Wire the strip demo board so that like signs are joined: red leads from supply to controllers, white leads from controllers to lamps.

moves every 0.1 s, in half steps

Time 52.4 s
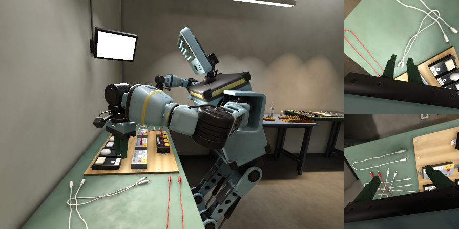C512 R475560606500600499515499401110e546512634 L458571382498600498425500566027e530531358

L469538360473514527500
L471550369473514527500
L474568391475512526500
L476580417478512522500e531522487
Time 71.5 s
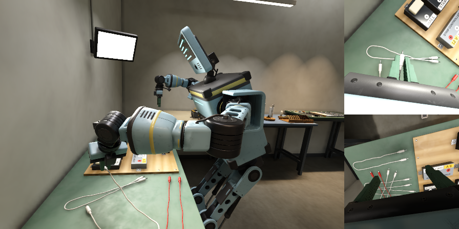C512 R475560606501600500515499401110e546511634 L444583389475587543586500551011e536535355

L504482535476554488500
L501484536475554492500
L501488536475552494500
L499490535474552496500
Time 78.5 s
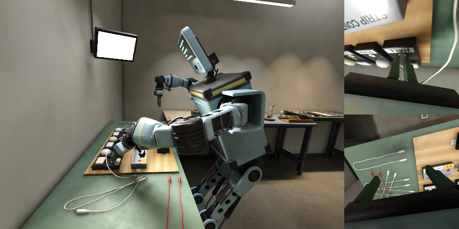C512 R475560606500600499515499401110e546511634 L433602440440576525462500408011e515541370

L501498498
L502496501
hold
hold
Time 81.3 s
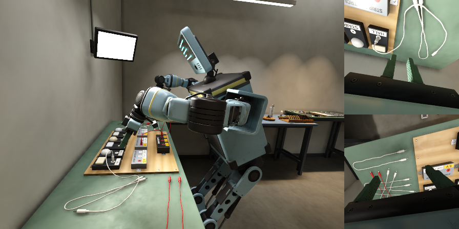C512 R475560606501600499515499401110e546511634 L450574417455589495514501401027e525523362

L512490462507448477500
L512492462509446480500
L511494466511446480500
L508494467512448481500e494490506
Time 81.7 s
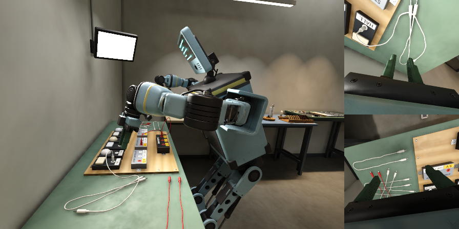C512 R475560606501600499515499401110e546511634 L453572408477596486556501417027e523521364

L508496467514448481500
L508496469516448482500
L507498471519448485500
L505498472521448488500
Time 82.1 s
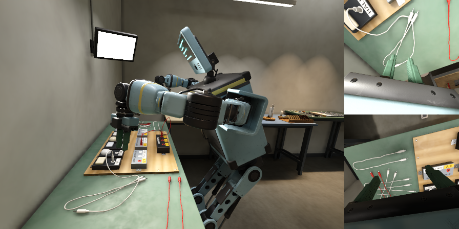C512 R475560606501600499515499401110e546511634 L455571401494600492584501445027e523521364

L505498472520448490500
L502498473521448492500
L500500475523448495500
L500502475523448495500
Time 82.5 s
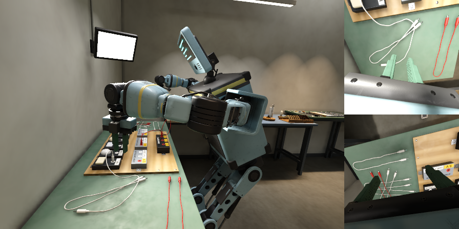C512 R475560606501600499515499401110e546511634 L456570396501600506597501477027e526523361

L499502477522448497500
L497502476523448501500e532506479
L495502475524446503500
L493502475523446505500
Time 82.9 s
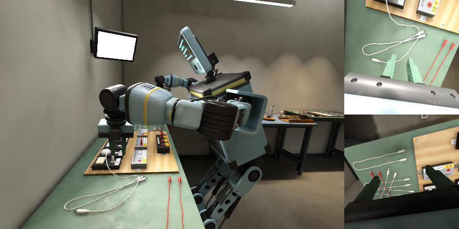C512 R475560606500600499515499401110e546511634 L455571390494597524598500521027e532525357

L493506477521448507500
L491506476520448511500
L490506474521448513500
L490508474519448514500
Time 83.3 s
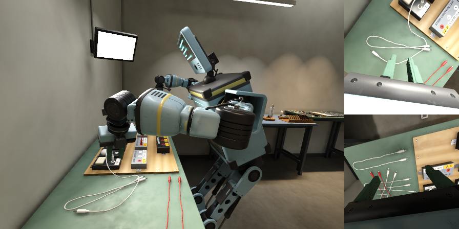C512 R475560606501600499515499401110e546511634 L453572385476591533582500557027e541529352

L490510474518448516500
L488512473515446518500
L488516473515446518500
L488520473513448519500
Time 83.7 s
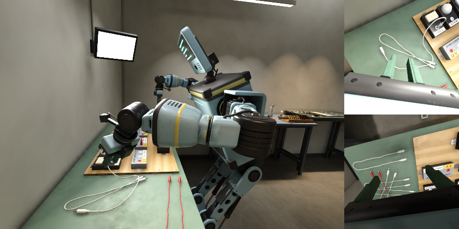C512 R475560606501600499515499401110e546511634 L451574380455584531557501582027e552531348

L488524473510448522500
L486530470507446523500
L486538472506446521500
L485546474504450520500e504508499
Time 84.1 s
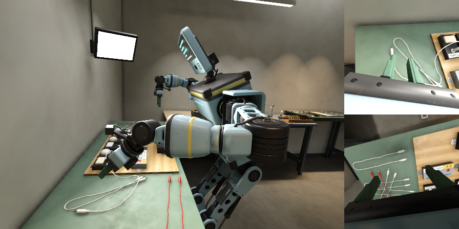C512 R475560606500600499515499401110e546511634 L448581373432572511517501599027e559534347

L486552479502456520500
L486554485501470515500
L488556490501484509500
L491544495
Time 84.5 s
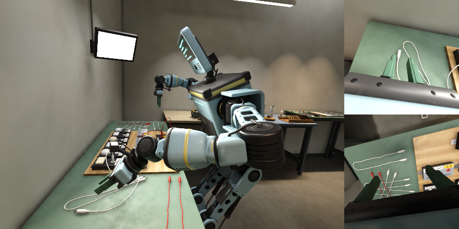C512 R475560606501600499515499401110e546511634 L445593370424564495494500600027e557538347

L495530496
L496512499
hold
L500500500
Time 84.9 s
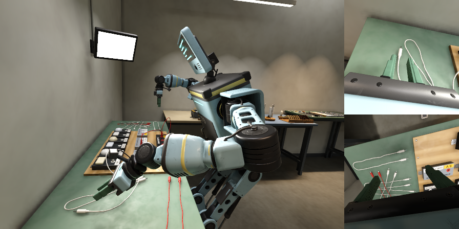C512 R475560606501600499515499401110e546511634 L444597370423564495493500600027e556539348

hold
L498500499
L490504499
L478510497
L463524497500504500500
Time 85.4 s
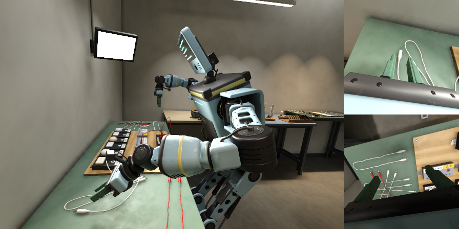C512 R475560606500600499515499401110e546511634 L441598369423564495494500600027e554540348

L453534497500506500500
L455544496501504498500
L463548497501504498500
L478544497500502500500e470514514
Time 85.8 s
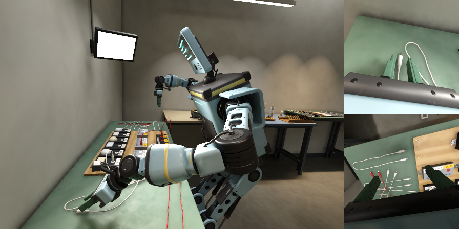C512 R474560606501600499515499401110e546511634 L432608369424565498498500600027e544544352

L488538498
L494526500
L498518499
hold
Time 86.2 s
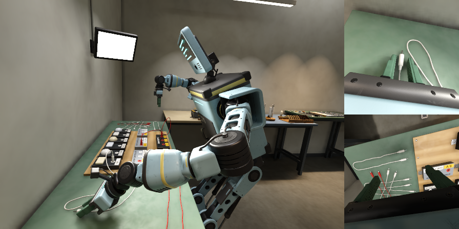C512 R475560606500600499515499401110e546511634 L431612369423564498498500600027e542546353

hold
hold
L501504498500500500473
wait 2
L499504504
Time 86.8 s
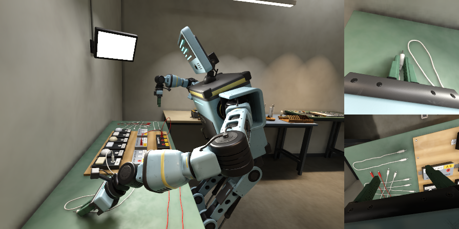C512 R475560606500600499515499401110e546511634 L431612368423564498497500600011e542546353

hold
hold
hold
L499494502
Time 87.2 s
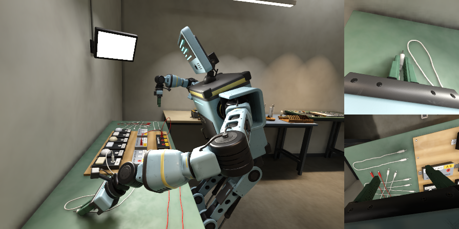C512 R475560606501600499515499401110e546511634 L431612368423564498497500600011e542546353

L499478502
L499450502
L503426505501500498500
L504402514501494492500e507454492
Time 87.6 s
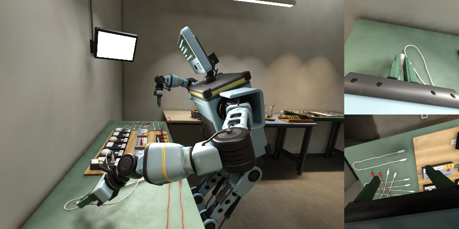C512 R474560606501600499515499401110e546511634 L431606369423564498497500600011e543542352

L505384525500490485500e492446498
L507382544500486479500e477448505
L512390561502482473500e462450515
L517404579504478468500e443448528
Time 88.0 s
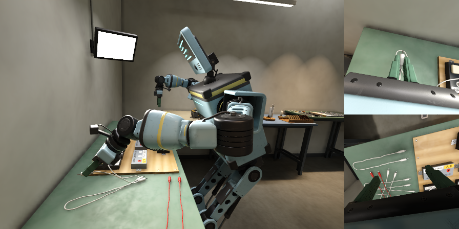C512 R475560606501600499515499401110e546512634 L433579377434575491487500599011e540531353

L519414592507476464500
L521434605510474463500
L522446616510472463500
L522456622512472464500
